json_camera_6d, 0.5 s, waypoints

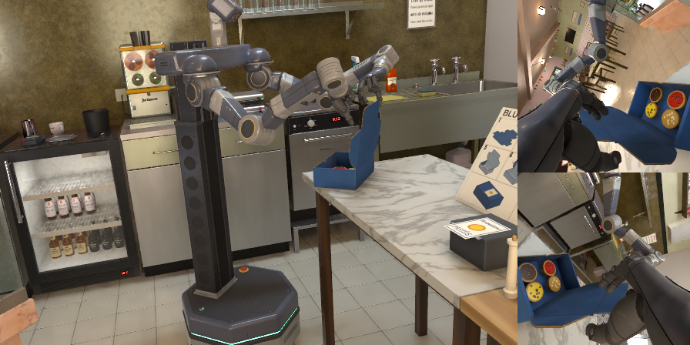R 281 -178 1464, 53 69 49, -11 -52 85, 57, tips 16 11 125, 24 83 126, 6 82 126, -10 40 66, -21 39 60. L 416 -259 1701, 9 96 -28, 87 7 49, 57, tips 15 -11 124, 23 -83 125, 6 -83 125, -10 -40 66, -21 -39 60. Base. Camera 1335, -8 -96 -28
{"right": {"position": [0.281, -0.178, 1.464], "rotation": [-0.841, 0.503, 0.199, -0.111, -0.520, 0.847], "gripper": 0.057, "thumb": [0.016, 0.011, 0.125], "index": [0.024, 0.083, 0.126], "middle": [0.006, 0.082, 0.126], "ring": [-0.010, 0.040, 0.066], "little": [-0.021, 0.039, 0.060]}, "left": {"position": [0.416, -0.259, 1.701], "rotation": [-0.492, 0.287, 0.822, 0.866, 0.068, 0.495], "gripper": 0.057, "thumb": [0.015, -0.011, 0.124], "index": [0.023, -0.083, 0.125], "middle": [0.006, -0.083, 0.125], "ring": [-0.010, -0.040, 0.066], "little": [-0.021, -0.039, 0.060]}, "base": [0.000, 0.000, 0.000]}

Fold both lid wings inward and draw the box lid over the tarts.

{"right": {"position": [0.318, -0.144, 1.473], "rotation": [-0.873, 0.447, 0.197, -0.098, -0.555, 0.826], "gripper": 0.059, "thumb": [0.015, 0.010, 0.125], "index": [0.024, 0.084, 0.126], "middle": [0.006, 0.083, 0.126], "ring": [-0.010, 0.040, 0.066], "little": [-0.021, 0.039, 0.059]}, "left": {"position": [0.439, -0.215, 1.684], "rotation": [-0.521, 0.237, 0.820, 0.853, 0.099, 0.513], "gripper": 0.058, "thumb": [0.015, -0.011, 0.124], "index": [0.023, -0.084, 0.125], "middle": [0.006, -0.084, 0.125], "ring": [-0.010, -0.040, 0.066], "little": [-0.021, -0.039, 0.059]}, "base": [0.000, 0.000, 0.000]}
